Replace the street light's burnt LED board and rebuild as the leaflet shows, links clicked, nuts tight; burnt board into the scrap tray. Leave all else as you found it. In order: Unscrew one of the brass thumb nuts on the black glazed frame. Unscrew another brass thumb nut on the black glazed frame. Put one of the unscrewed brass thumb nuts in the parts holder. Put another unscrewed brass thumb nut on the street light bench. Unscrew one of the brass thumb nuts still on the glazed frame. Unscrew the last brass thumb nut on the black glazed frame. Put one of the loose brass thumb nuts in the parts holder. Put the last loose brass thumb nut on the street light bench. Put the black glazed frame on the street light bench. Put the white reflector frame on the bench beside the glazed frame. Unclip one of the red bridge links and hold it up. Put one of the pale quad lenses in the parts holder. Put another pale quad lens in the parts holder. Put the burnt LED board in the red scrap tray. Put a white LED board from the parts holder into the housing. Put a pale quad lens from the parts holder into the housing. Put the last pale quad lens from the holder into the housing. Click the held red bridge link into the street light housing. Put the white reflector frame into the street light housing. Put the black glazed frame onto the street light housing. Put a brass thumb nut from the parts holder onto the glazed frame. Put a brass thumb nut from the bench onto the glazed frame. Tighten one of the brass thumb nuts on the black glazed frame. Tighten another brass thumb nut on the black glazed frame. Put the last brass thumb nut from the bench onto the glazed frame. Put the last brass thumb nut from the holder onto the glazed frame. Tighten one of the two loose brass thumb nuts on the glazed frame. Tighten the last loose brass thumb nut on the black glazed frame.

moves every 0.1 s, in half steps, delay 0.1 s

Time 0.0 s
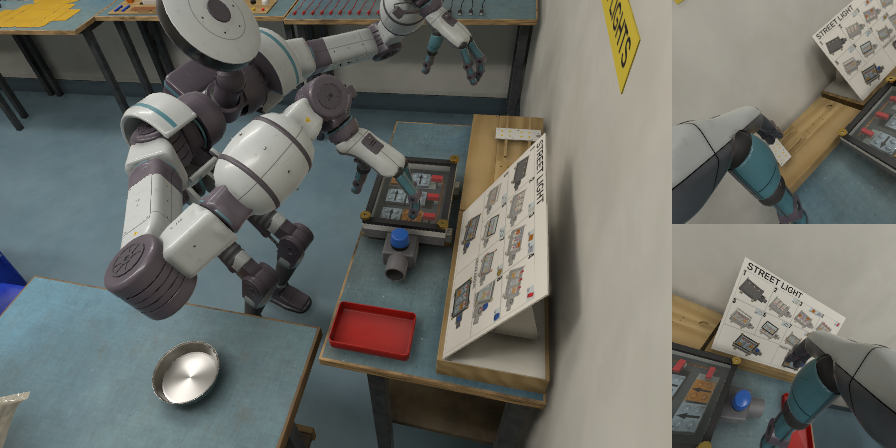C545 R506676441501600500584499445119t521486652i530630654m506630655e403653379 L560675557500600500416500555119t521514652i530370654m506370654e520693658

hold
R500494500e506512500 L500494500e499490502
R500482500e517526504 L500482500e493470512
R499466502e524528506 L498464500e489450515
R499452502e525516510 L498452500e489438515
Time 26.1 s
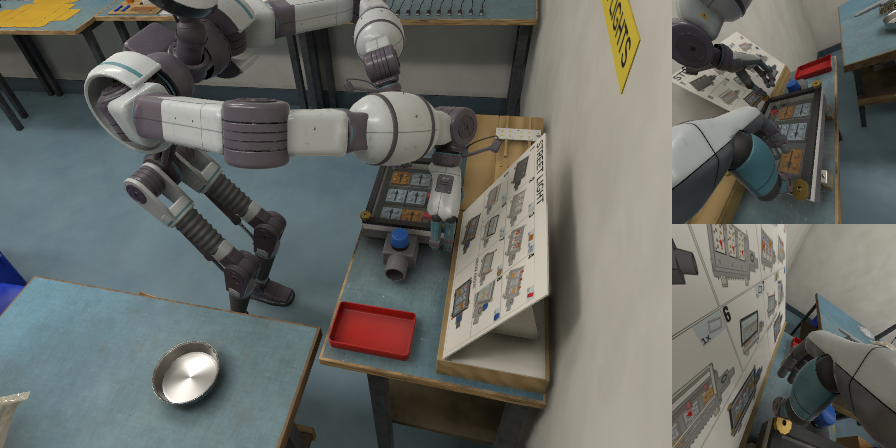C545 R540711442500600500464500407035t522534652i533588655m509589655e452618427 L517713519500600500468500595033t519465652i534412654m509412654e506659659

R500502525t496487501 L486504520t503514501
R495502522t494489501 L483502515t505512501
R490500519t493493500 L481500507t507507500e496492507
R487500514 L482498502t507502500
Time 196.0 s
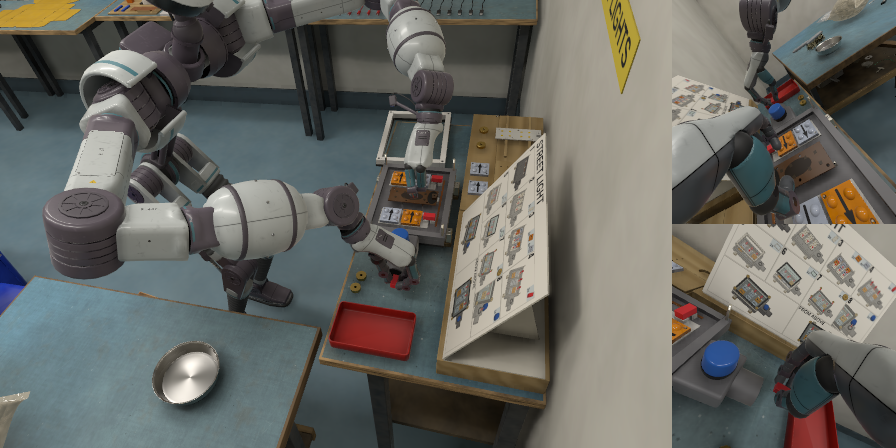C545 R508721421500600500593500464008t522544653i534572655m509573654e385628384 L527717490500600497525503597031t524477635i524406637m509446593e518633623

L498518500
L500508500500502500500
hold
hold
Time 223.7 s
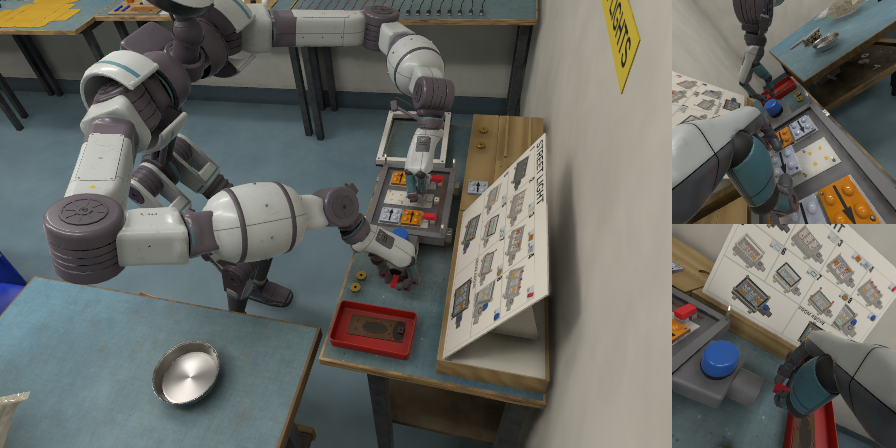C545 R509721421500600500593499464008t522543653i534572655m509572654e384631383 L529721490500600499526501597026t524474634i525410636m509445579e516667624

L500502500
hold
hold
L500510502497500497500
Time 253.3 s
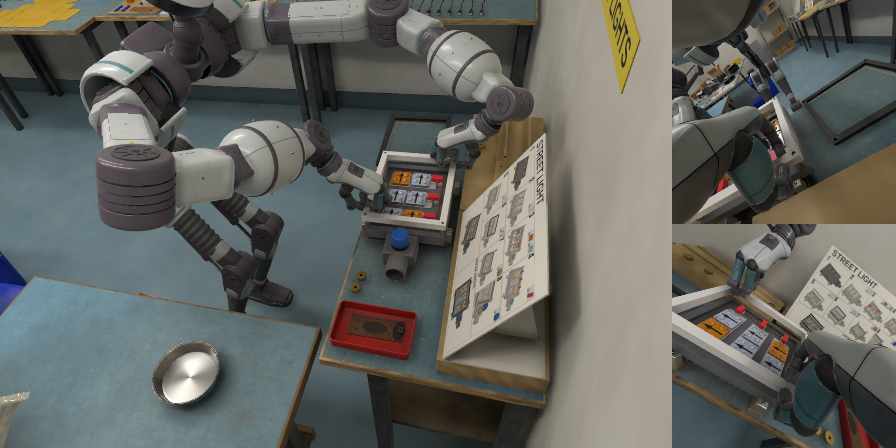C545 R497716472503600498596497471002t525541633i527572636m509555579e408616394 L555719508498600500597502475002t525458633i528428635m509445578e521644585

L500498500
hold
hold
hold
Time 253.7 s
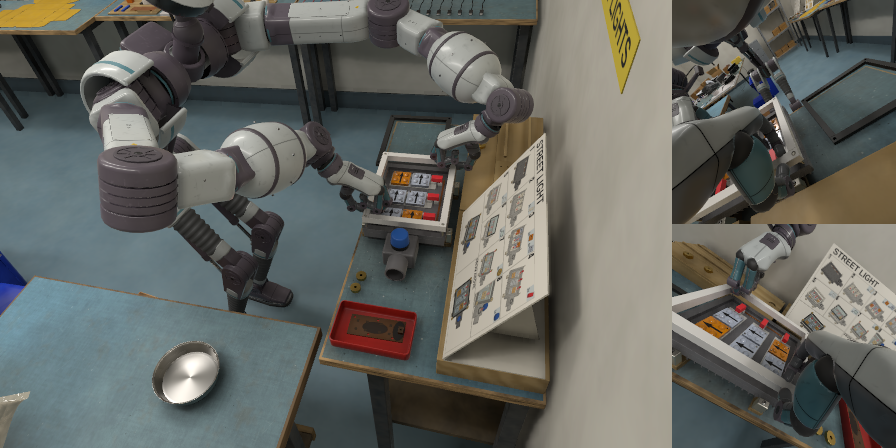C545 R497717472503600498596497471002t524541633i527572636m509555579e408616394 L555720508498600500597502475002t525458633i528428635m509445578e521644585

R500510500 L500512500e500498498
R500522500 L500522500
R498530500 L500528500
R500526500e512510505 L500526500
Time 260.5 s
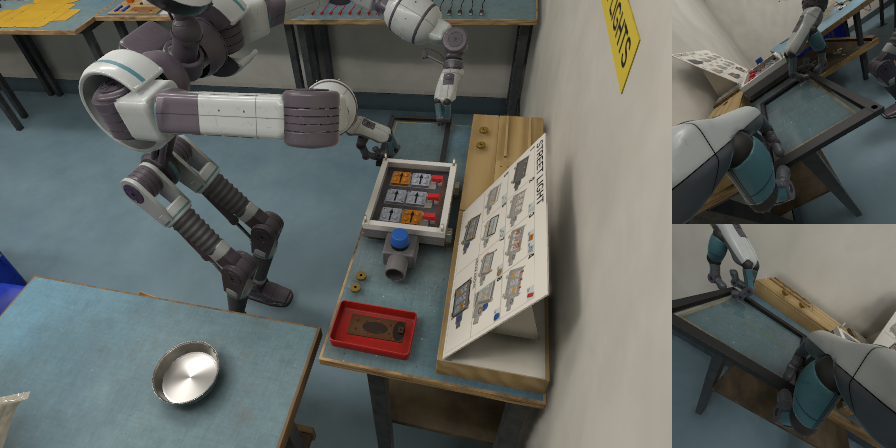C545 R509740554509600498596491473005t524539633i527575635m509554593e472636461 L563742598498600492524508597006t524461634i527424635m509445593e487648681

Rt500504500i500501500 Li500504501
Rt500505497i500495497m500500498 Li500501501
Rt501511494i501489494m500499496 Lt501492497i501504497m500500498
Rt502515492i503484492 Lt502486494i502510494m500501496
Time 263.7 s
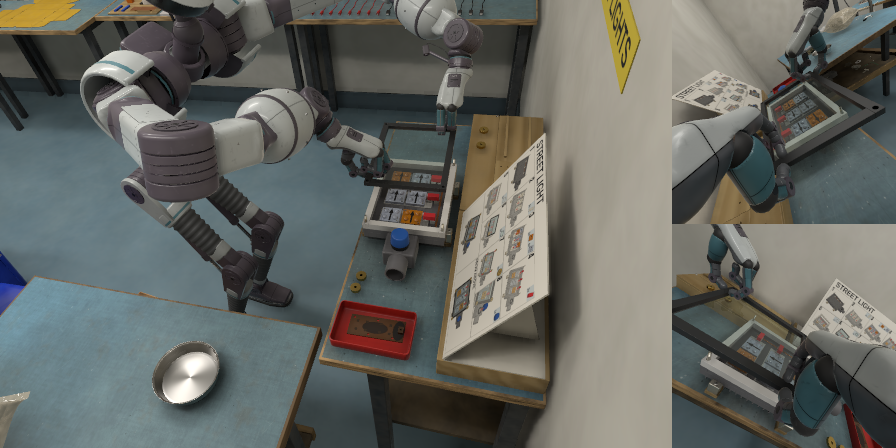C545 R500706493509600497595491472003t524541633i527572635m509556579e421612402 L555708537497600492525508596003t525459633i530429635m509444578e507636655

R487508415 L489506414e530498437
R493518446 L492518444
R498524476 L498524476
R500518498 L500520498
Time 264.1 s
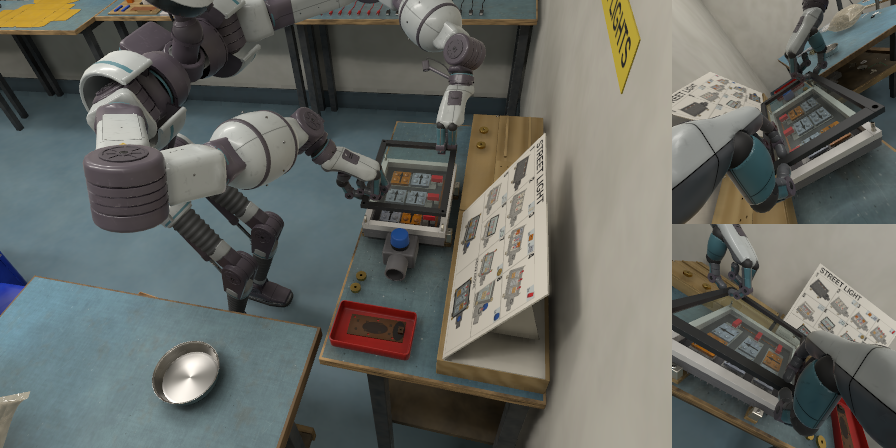C545 R496708473509600498595491471003t524541633i527572635m509556579e405615393 L552710516497600492526508596003t526459634i530429635m509444578e513635642

L501508504
hold
hold
hold
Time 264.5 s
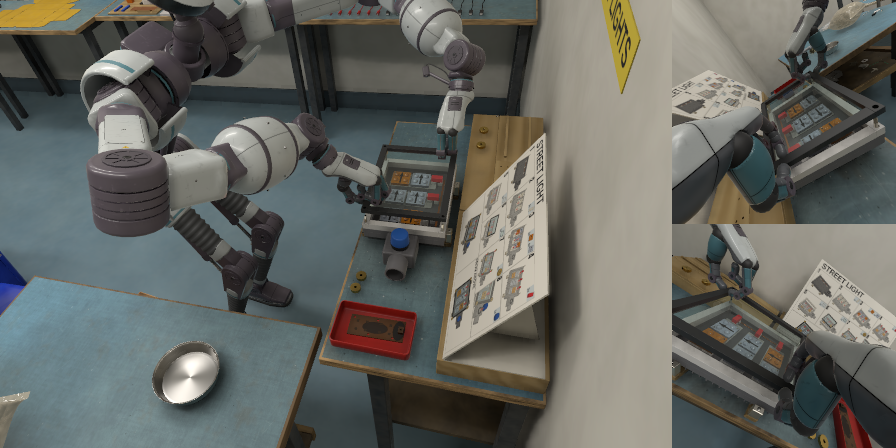C545 R497710473509600497595491471003t524541633i527572635m509556579e405616392 L552713516498600492526509596002t526459634i530429635m509444578e513637642

hold
R502504500 L502504500
R502510500 L502510500
R502516500 L502514500
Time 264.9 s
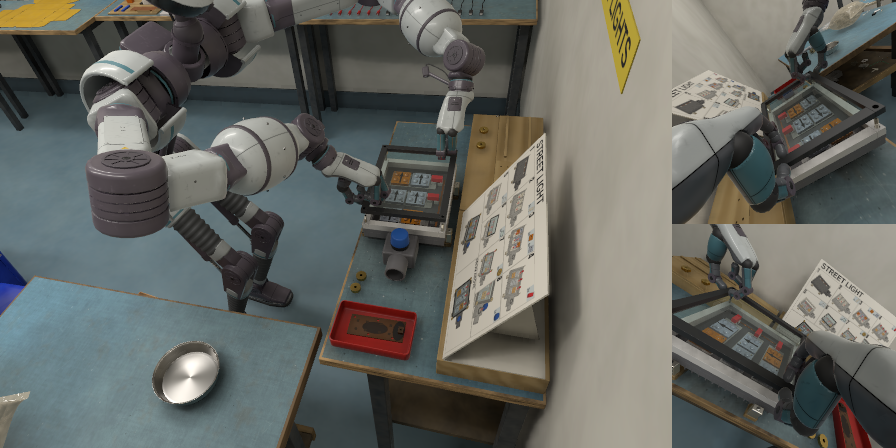C545 R496710472509600497595491471003t524541633i527572635m509556579e405617392 L552713516498600492526509596002t526459634i530429635m509444578e513637641

R500516500 L500516500
R498518500 L500518500
R498516500 L500516500
R500510500 L500508500
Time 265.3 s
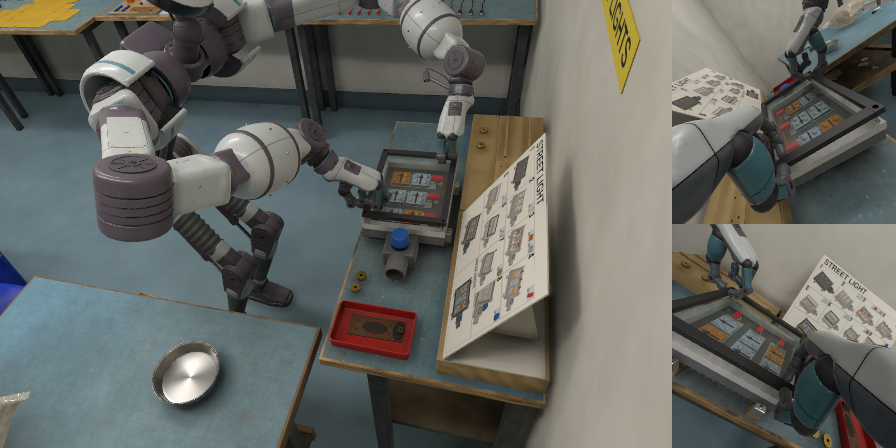C545 R497714472509600497595491471003t524541633i527572635m509556579e406619392 L552717516497600492526509596002t526459634i530429635m509444578e513639641

hold
R498498500
L498498500
hold
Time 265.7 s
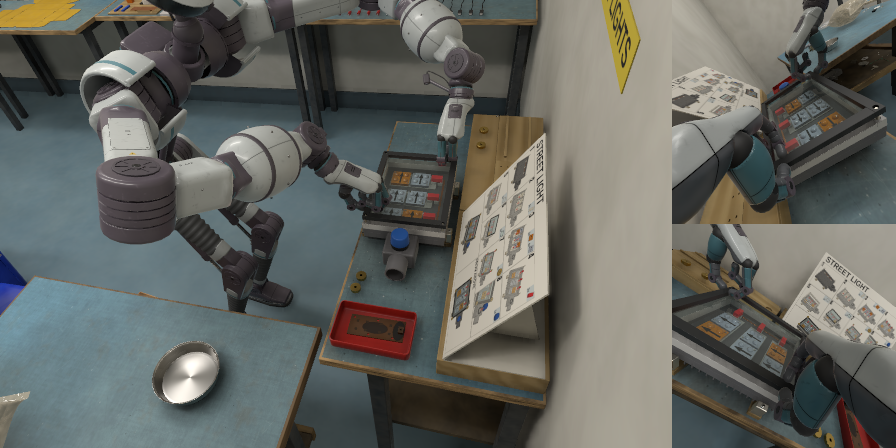C545 R497716472509600497595491471003t524541633i527572635m509556579e407620392 L552718516498600492526509596002t526459634i530429635m509444578e513640641

hold
hold
L498496500
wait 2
Lt503483491
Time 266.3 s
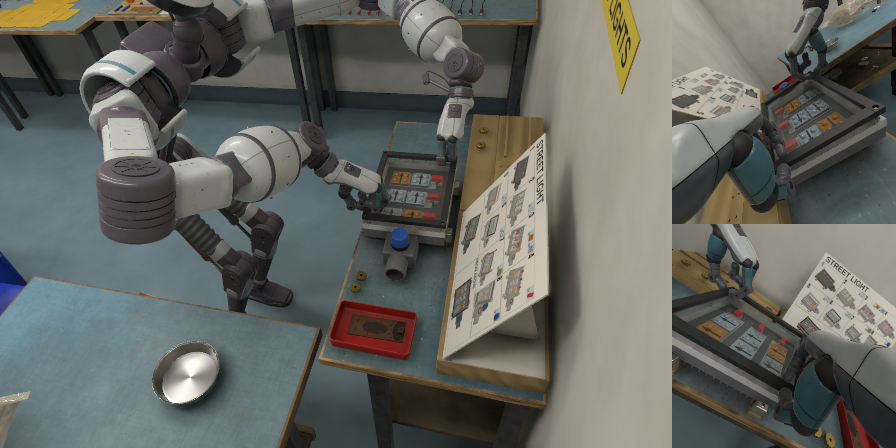C545 R497716472509600497595491471003t524541633i527572635m509556579e406620392 L552718516498600492526509596002t526459634i530429635m509444578e513640641

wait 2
L500500500
R500504500 L500504500498502500500
R500512500 L498512500
R500512500e507502504 L498512500
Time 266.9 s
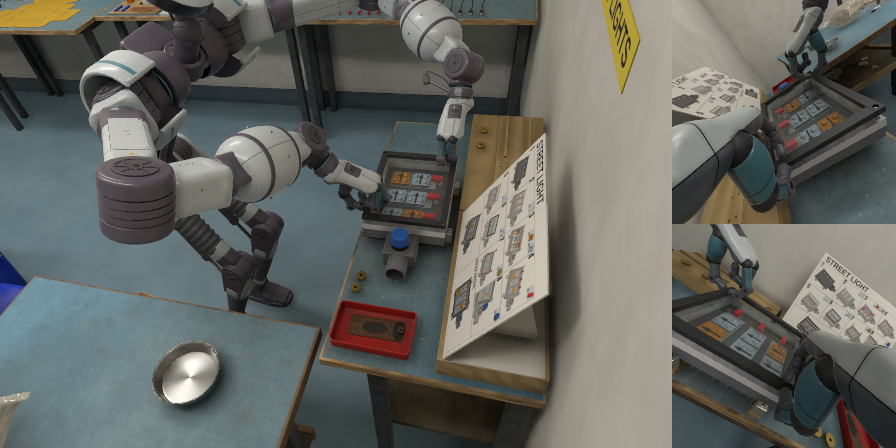C545 R497716472509600497595491471003t524541633i527572635m509556579e407620392 L552718516498600491526509596002t526459634i530429635m509444578e513640641

R500506500 L498506500
hold
hold
hold
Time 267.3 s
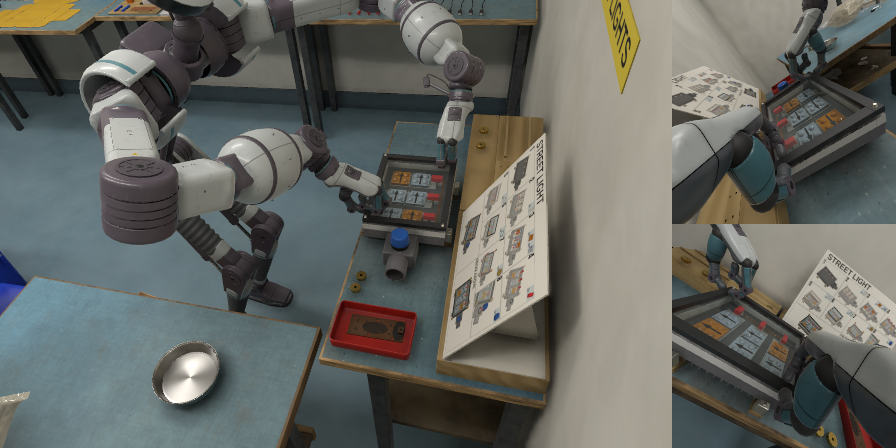C545 R497718472509600497595491471003t524541633i527572635m509556579e407621392 L552720516498600491526509596003t526459634i530429635m509444578e513641641

L500498500
hold
R498504500 L500504500
R498508500 L498508500
R500508500
hold
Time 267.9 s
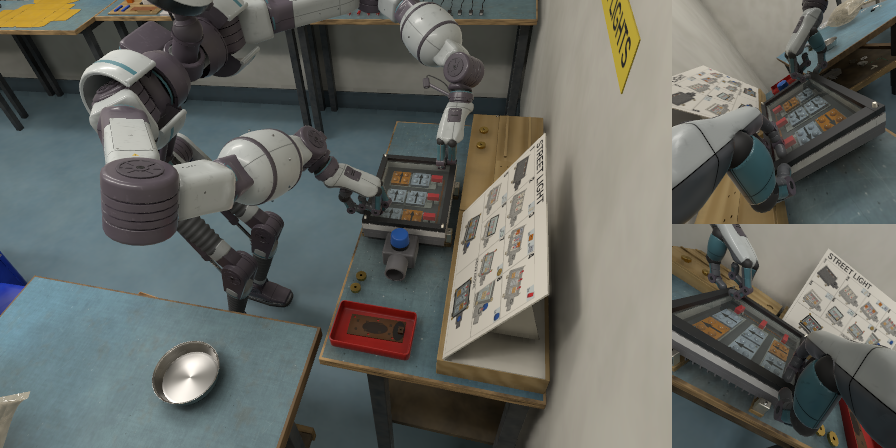C545 R497719472509600497595491471003t524541633i527572635m509556579e408622392 L552721516498600491526509596003t526459634i530429635m509444578e513642641

hold
hold
Rt501509496i501492497 L500500500500500500500t501491496i499508496
Rt500500501i500499500 Lt500501500i500501500
Rt500499500i500501500 Li500499500
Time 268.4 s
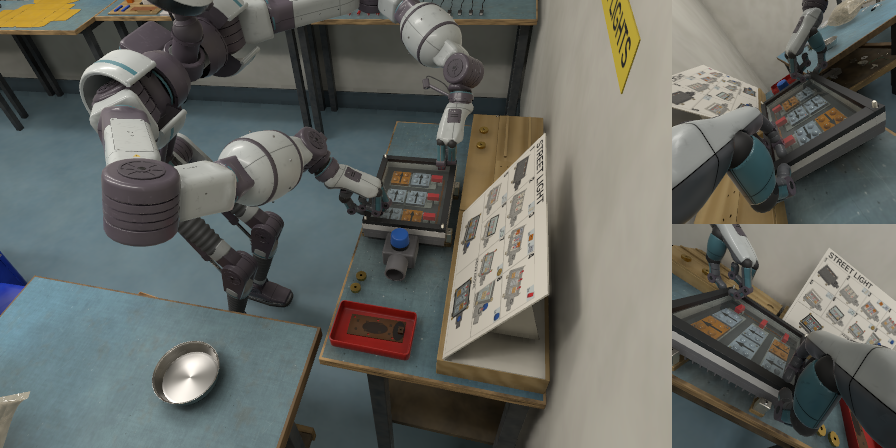C545 R497719472509600497595491471003t524541634i527572635m509556579e408622392 L552721516498600491526509596003t526459633i529429635m509444578e513642641

hold
Rt500499499i500501499 Lt500501500i500499500
Rt500499499
Rt500495500i499505500m500500501 Lt500505500i500495500m500500501
Rt500492500i499510500m500499506 Lt499508499i499489499m500501506
Rt500494500i499509500m500498509 Lt499506499i497489499m500500507
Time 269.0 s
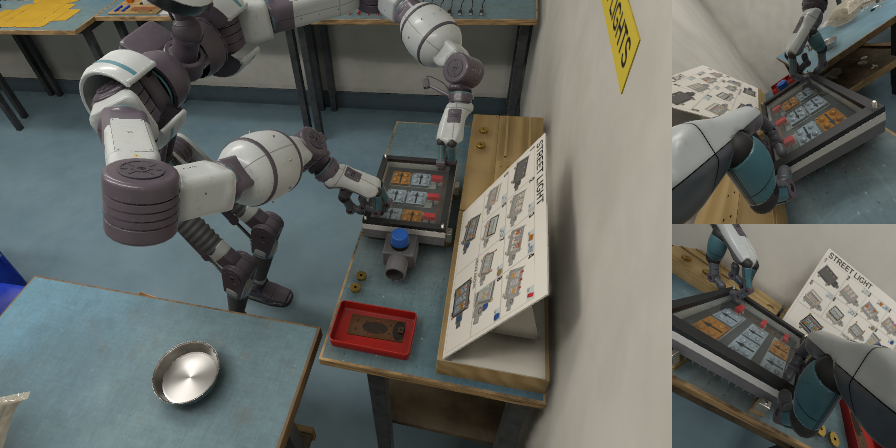C545 R497719472509600497595491471007t524538633i527575635m509556579e408622392 L552721516498600491526509596007t526462634i530426636m509444578e513642641

Rt500498500i499504500m500498509 Lt499502500i497494500m500500507
Rm500500507 Lt499499500i497500500m500500507
Ri500499500m500501505 Lm500501506
R500490500 L500490500m500501505e501488498
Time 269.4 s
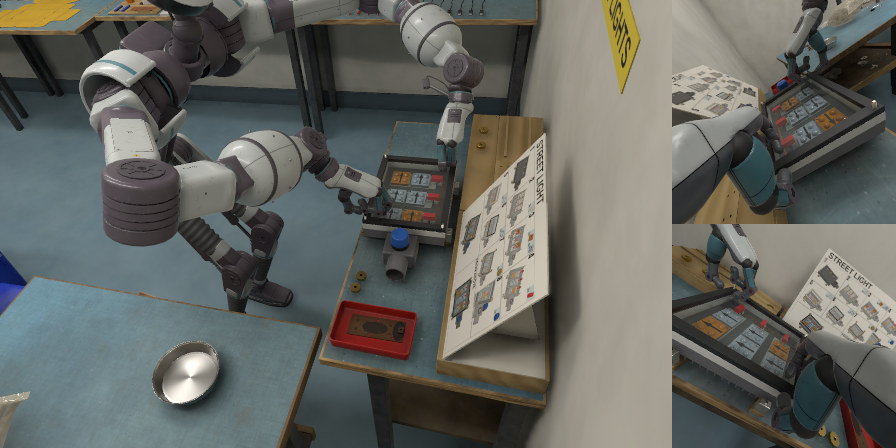C545 R497719472509600497595491471015t524533633i526583635m509554590e408622392 L552721516498600491526509596016t525467633i526417635m509445588e513642641

R500472500m500500502 L500472500m500501503
R498452500 L500450498
R498438500e484460504 L498436500m500500501
R498438500 L500436500
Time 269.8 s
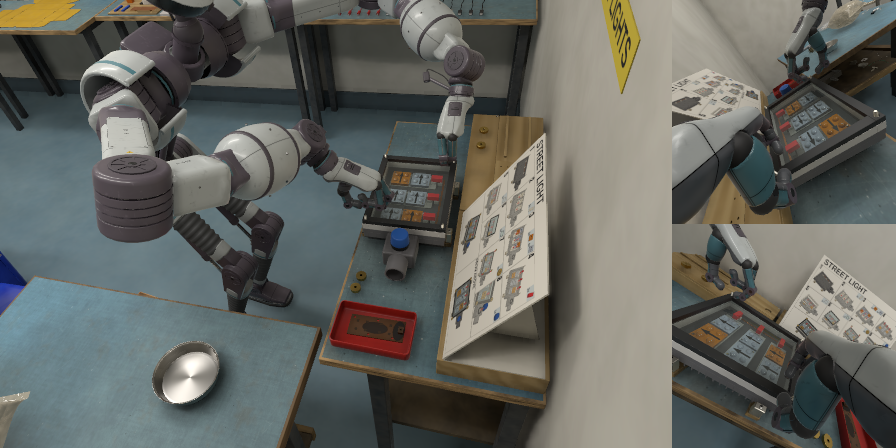C545 R497714472509600497595491471015t524534633i526583635m509554593e406619392 L552716516498600491526509596014t524467633i526417635m509446592e513639641

R500450500 L500450500
R502470500 L500472500e499484502
Re501488504 L502488500e502486501
R500498500
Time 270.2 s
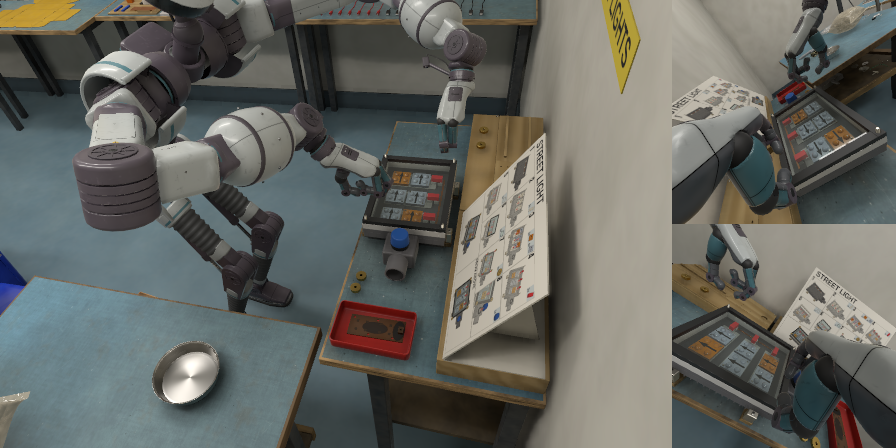C545 R496703472509600497595491471015t524534633i526583635m509554593e403613392 L552706516498600491526509596015t524467633i526417635m509446593e513635642

L502496500
hold
hold
hold
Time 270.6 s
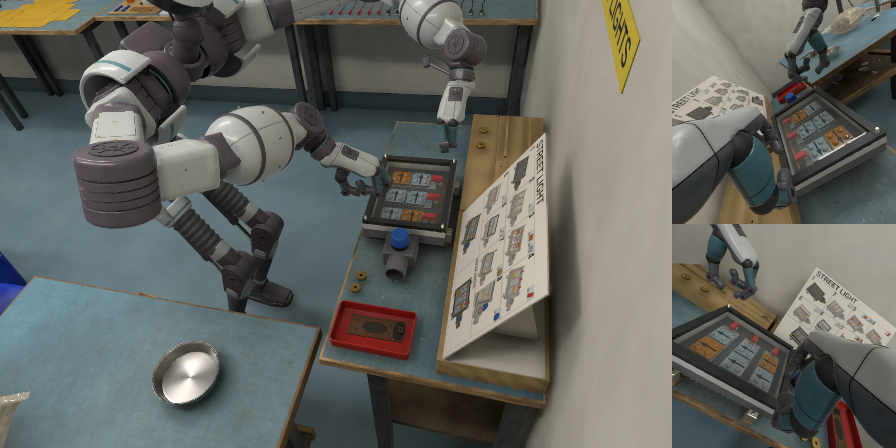C545 R496703473509600497595491471015t524534633i526583635m509554593e403612393 L552705516498600491526509596015t524467633i526417635m509446593e513634642

L502498500
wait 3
Lt500501502i500498503m500500501
Lt500508510i499489512m499499514
Lt500524519i501471519m498488538
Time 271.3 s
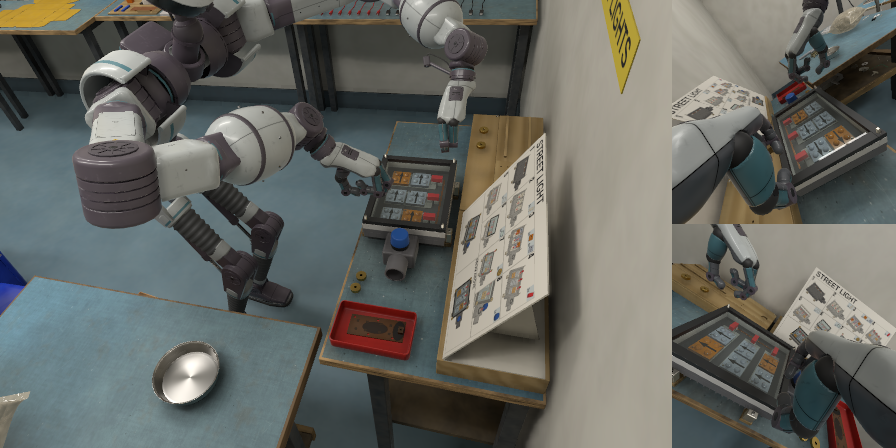C545 R496703472509600497595491471015t524534633i526583635m509554593e403612393 L552705516498600491526509596015t524467633i526417636m509446593e513634642

Lt499536518i504460515m499454556
Lt500538509i507467506m501435547
Lt497525501i507483500m502440524
Lt498512498i505494499m502463504
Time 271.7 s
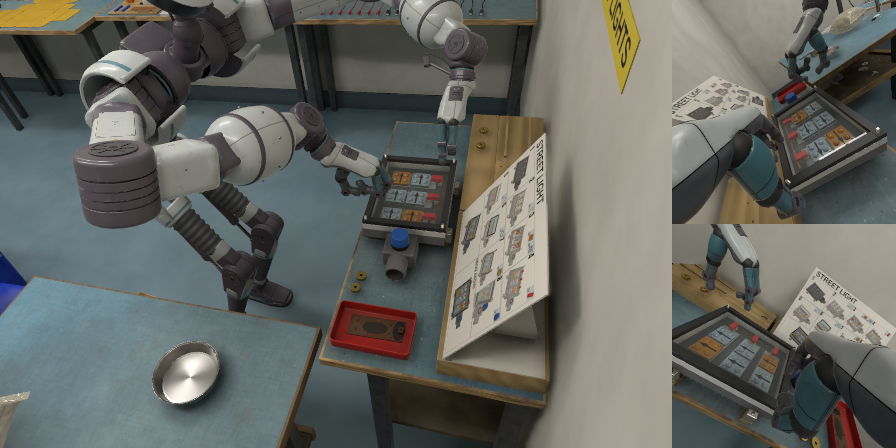C545 R496703472509600497595491471015t524534633i526583635m509554593e403612393 L552705516498600491526509596073t524495653i527381655m507422642e513634642

Lm501483499
hold
hold
Rt501497504i500504506m500500504
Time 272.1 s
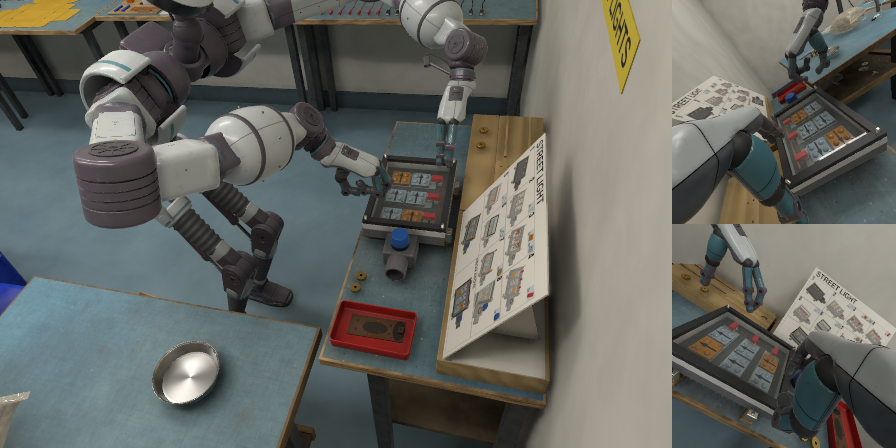C545 R496703472509600497595491471015t524534633i526583635m509554593e403612393 L552705516498600491526509596119t522514652i534372654m509371654e513634642

Rt501486514i500518516m499505524
Rt502472520i501535519m498531551
Rt499462515i508540511m499560554
Rt498466505i506525503m499563536
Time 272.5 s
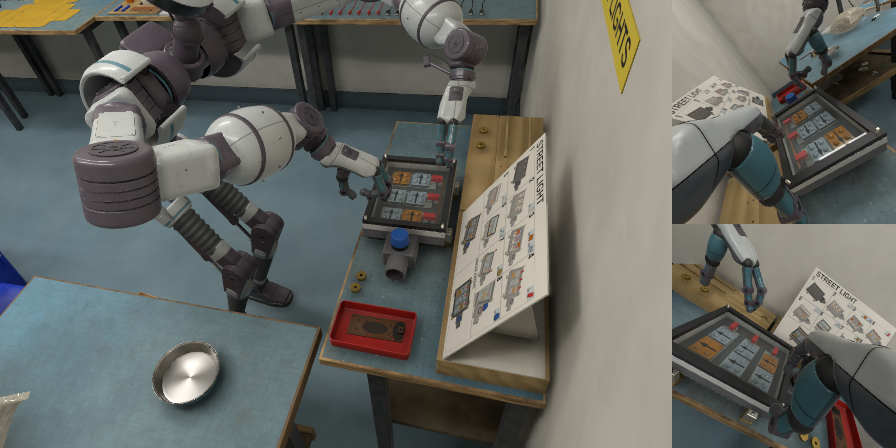C545 R496703472509600497595491471039t525520647i525601651m508559619e403612393 L552705516498600491526509596119t522514652i534372654m509369654e513634642

Rt496480499i506509500m503548512
Rt497491498i503504499m502525501
Rm502511500
R500500498t500502501i501499500m501498500 Lt500499500i500501500m500502500
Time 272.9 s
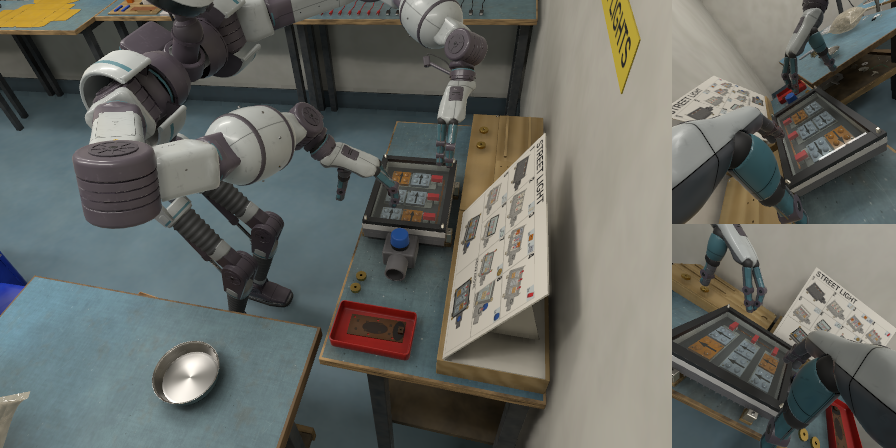C545 R496703472509600497595491471119t522487652i533627654m508626655e403612393 L552705516498600491526509596119t522514652i534372654m509369654e513634642

R498496490t500506501i500494501m500491500 L506496507t500496501i500505500m500505500
R495492481t500509501i500490501m500488500 L512490516t499493501i500507500m500509500
R494488477500500502500t500511501i500489500m500489500 L515488519502500500500t499490501i500507499m500510500
R494488475t500511501i500490500m500489500 L515488521t500489500m500511500
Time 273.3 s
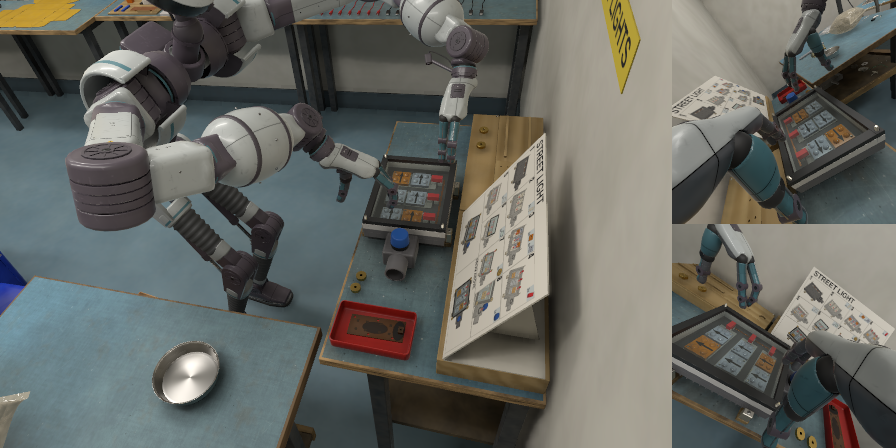C545 R496702470509600497595491471110t521491653i533622655m509621654e400612392 L553704517498600491526509596113t522510653i533379656m509374654e512634643

R491492463i500490500m500489500 L522492530502500500500t500489500i500505499m500511500
R488498451500500502500t500503499i500490500m500489500 L531498540t500489500i500507500m500511500e495496512
R486500446t500501498i500489500m500489500e441522478 L535500543502500500500t500489500i500510500m500511500e495498512
R488500443500500502500t500504499i500489500m500489500e436538473 L536498545504500499500t500488500i500511500m500511500
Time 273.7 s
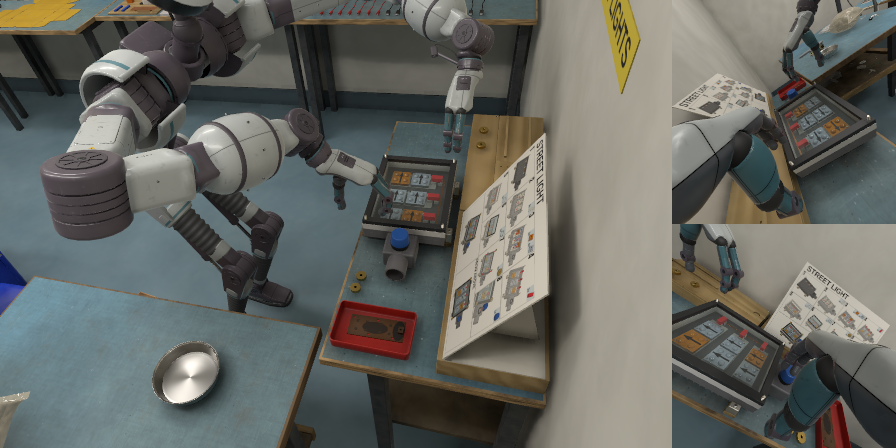C545 R494700462507600498595492471084t522502654i533607655m509606655e392612389 L559703524498600492526508596085t521495653i533388655m509390654e511634645

R486502442t500508500i500489500m500489500e436538477 L534504547t500489500i501510500m500511500
R487498439500500502500t500510500i500489500m500489500 L539496548t500490500i501510500m500512500
R483502440t500511500i500489500m500489500 L539502550502500500500t500490500i500511500m500512500
R485500440500500502500t500510500i500493500m500495500 L539500550504500499500t500491500i500511500m500512500
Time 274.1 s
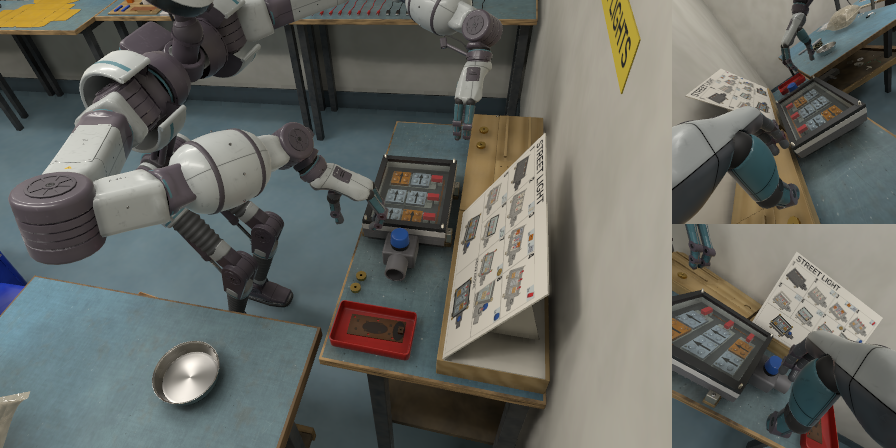C545 R491701451506600498595494471065t522509654i533595655m509594655e379619384 L566703533498600494526506596062t521483653i534400655m509402654e510634648

R485504440500500502500t500510500i500495500m500495500 L537500549t500491500i500511500m500505500e500498502
R486510442501500504500t500510500i500496500 L539500548504500499500t500492500i500506500m500504500
R486514444t500511500e452538491 L539500548t500498500i500505500m500503500
R489514447500500502500t500502499m500498499e455536493 L539500548504500499500t500497500
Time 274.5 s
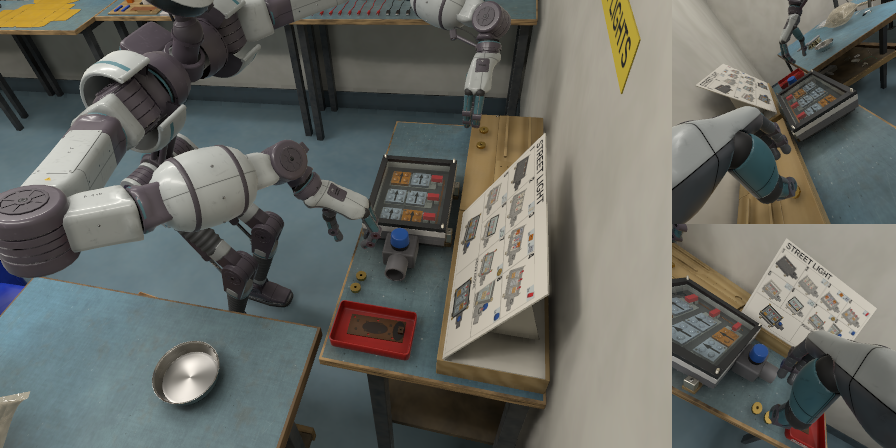C545 R487702437504600498596496471043t522523654i533586655m509586655e366623382 L575703545499600496527504596038t521471653i534413655m509412654e509635649

R490532461500498502500t501510498i500494499m500494498e472522497 L536508547t500496499i500504499
R495548479500498502500t500502500i500499500m501500500e496518499 L534514545504500499500t499500500i500501500
R499558488500500502500t500503500i500499500m500499500e506518499 L536516545t500499500
R498560492500500502500t500512498i499496499m500496499 L533518543504500499500i500499500
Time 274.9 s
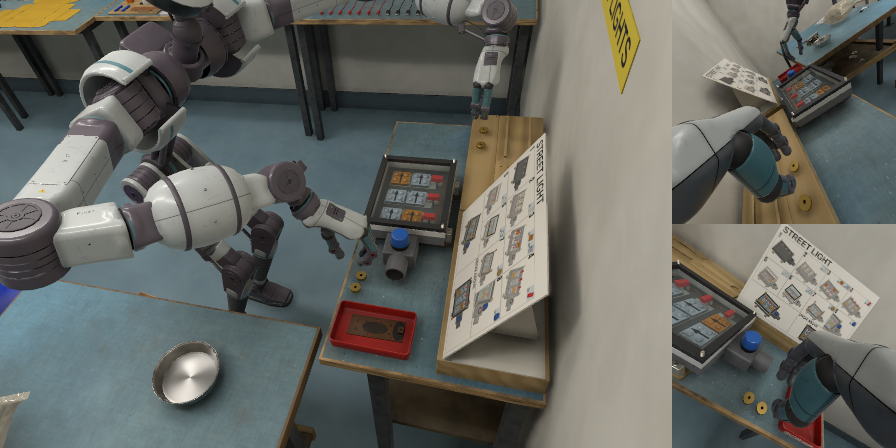C545 R485709430502600499596498472032t522530653i533583654m509583654e360629381 L583704554500600498527502596034t521469653i534416655m509415654e509636649

R499554494500500502500t499501500i500502500m500502500 L522530530
R501542498m500503501 L514530513
R500540500 L505540505504502499500e504510491
R500538500500500502500 L503540503e504504491
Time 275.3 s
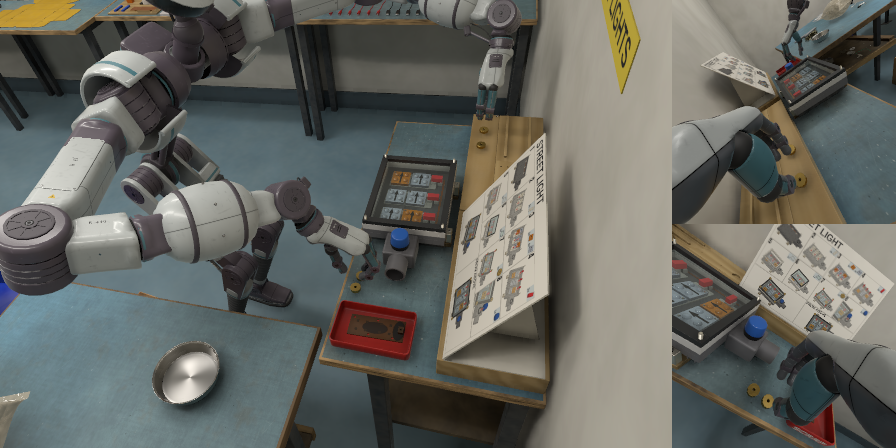C545 R485720429501600499596499472032t521532653i533584654m509585654e362632381 L588710560500600499527501596034t521469653i534415654m509415654e510639649

R500532500 L502530501e501506496
R500524500 L502522501
R498520500 L500520500
R498516500 L500516498
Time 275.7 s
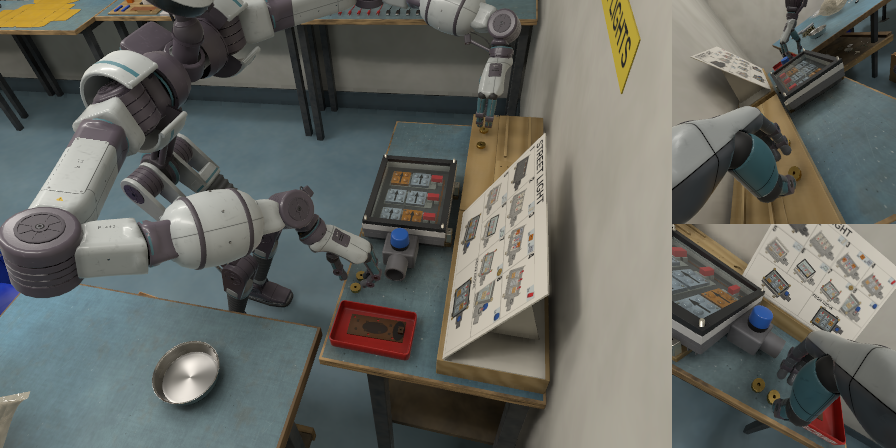C545 R485727429500600500596500472034t521531653i533585654m509585655e365634381 L588717560500600500528500596034t521469653i534415654m509415654e511641647

R500512498 L498512500
L500504500
R500500500
hold
L502498500
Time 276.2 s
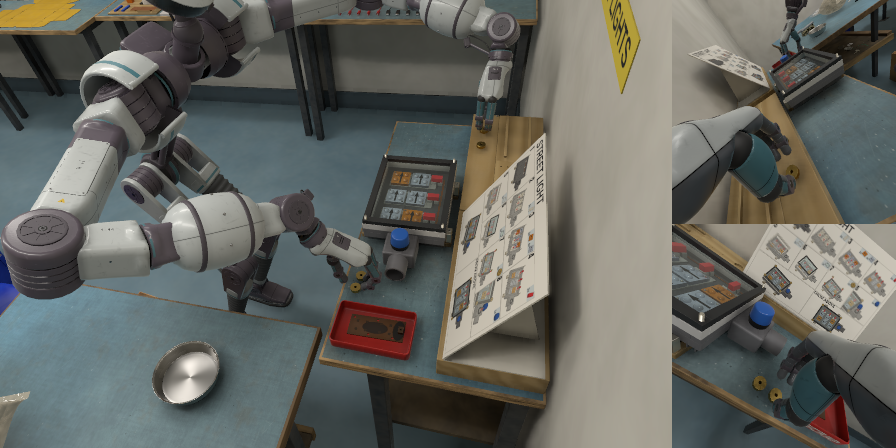C545 R485728429500600500596500472034t521531653i533585654m509585655e365635381 L588719560500600500528500596034t521469653i534415654m509415654e511642647

L517494496
L536486489
L546484486
L542486487e519494452
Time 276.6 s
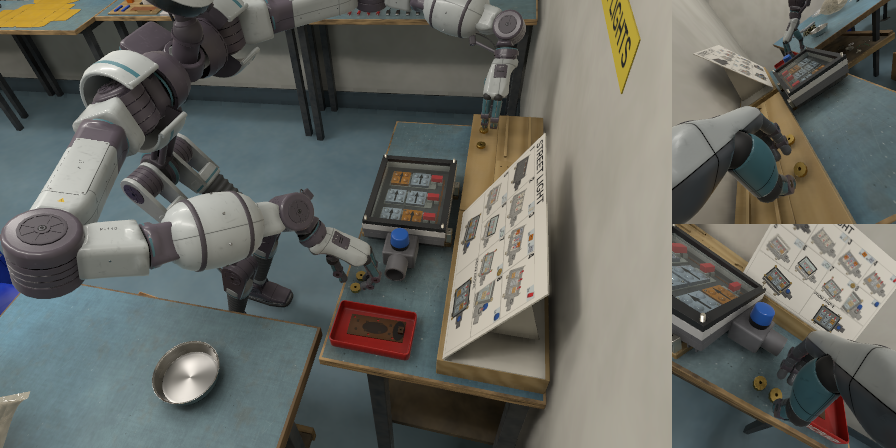C545 R485728429500600500596500472034t521531653i533585654m509585655e365635381 L593716559500600500528500596034t521469653i534415654m509415654e512642643

L527492493
hold
hold
hold
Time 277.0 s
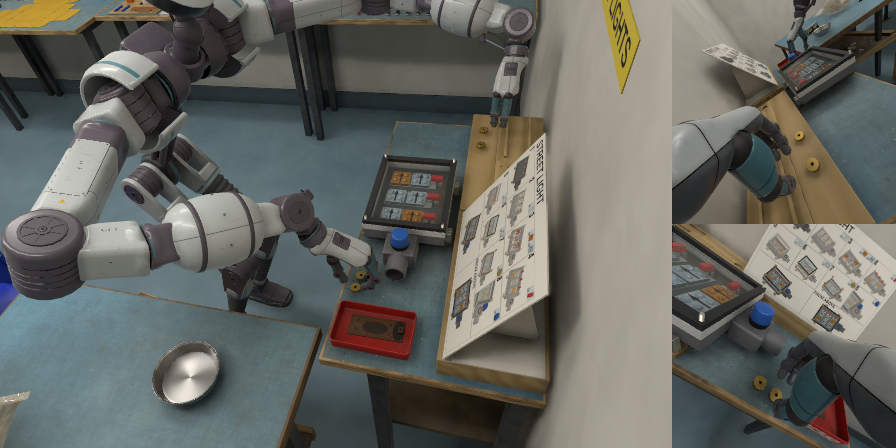C545 R485728429500600500596500472034t521531653i533585654m509585655e365635381 L597715558500600500528500596034t521469653i534415654m509415654e515642636

hold
R500502500
hold
L502502500
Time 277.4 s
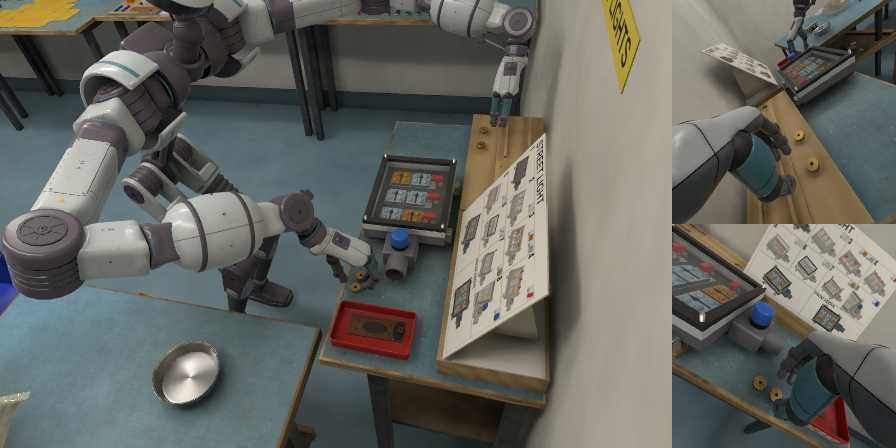C545 R485728429500600500596500472034t521531653i533585654m509585655e365635381 L597715558500600501528499596034t521469653i534415654m509415654e515642637

hold
hold
hold
R495492479
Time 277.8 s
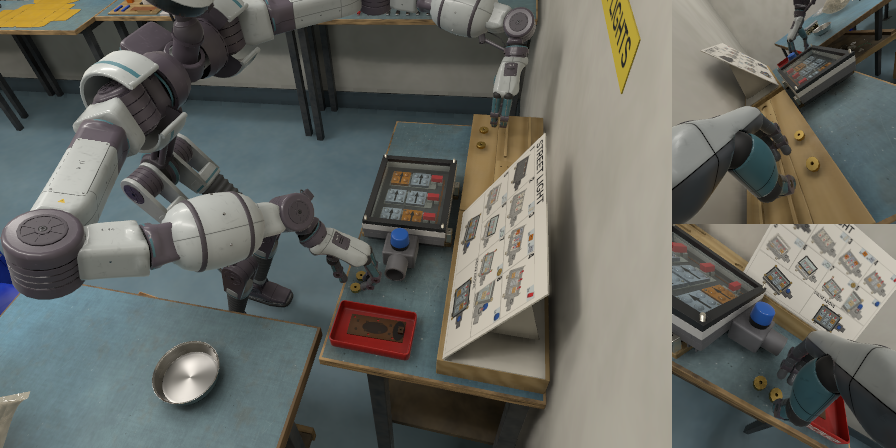C545 R485728429500600500596500472034t521531653i533585654m509585655e365635381 L598715558500600501528499596034t521469653i534415654m509415654e515642636

R490484459
R486482452
R488486460e465496499 L498498499
R494492475e479496499
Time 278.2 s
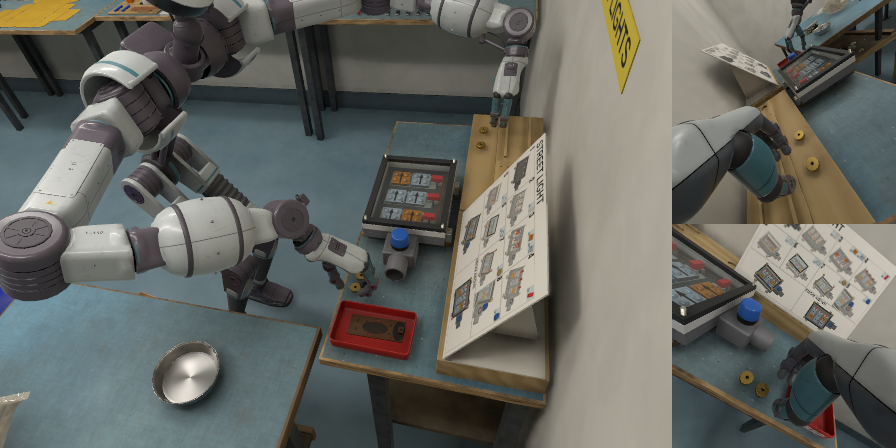C545 R482726421500600500596500472034t521531653i533585654m509585655e359635381 L598715558500600500528499596034t521469653i534415654m509415654e515642636

Re491498498
R500500500
hold
hold
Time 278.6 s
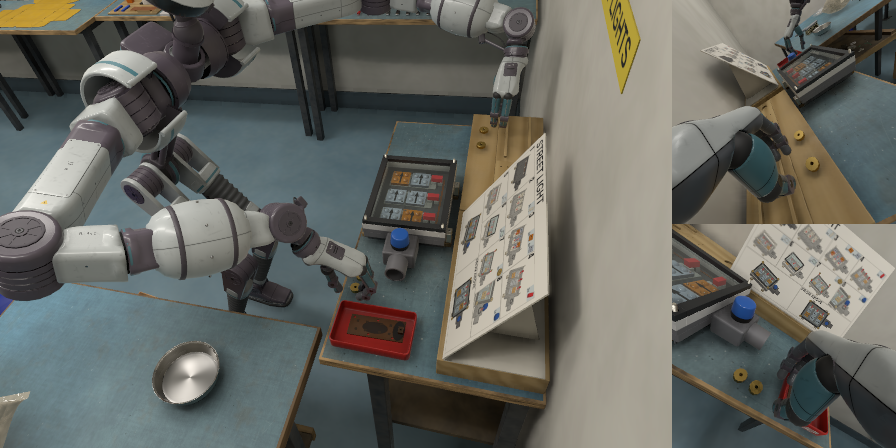C545 R482725419500600500596500472034t521531653i533585654m509585655e356635381 L598715558500600501528499596034t521469653i534415654m509415654e515642636

hold
R505508521 L479508505
R510516541 L460516512
R513516550e546498501 L455518517
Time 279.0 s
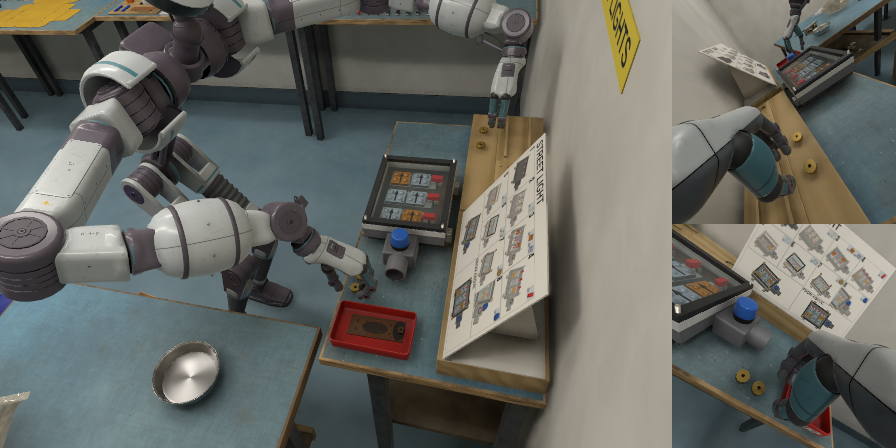C545 R483726422500600500596500472034t521531653i533585654m509585655e357635381 L595716558500600501528499596034t521469653i534415654m509415654e514642638

R511514545e542496502 L461514516
R506508525 L475508508
hold
L500500498500500500500
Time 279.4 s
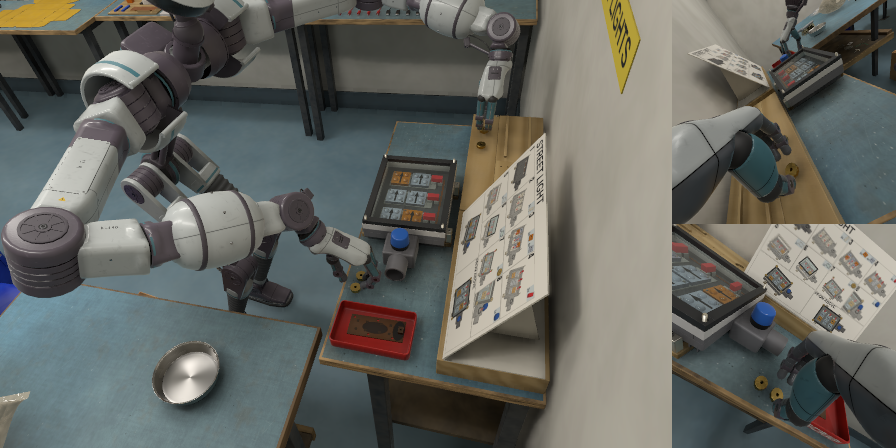C545 R485728429500600499596500472034t521531653i533585654m509585655e365635381 L588719561500600501527499596034t521469653i534415654m509415654e511642647

hold
R500502500 L500504500
R500516500 L500516500
R500530500 L500528500
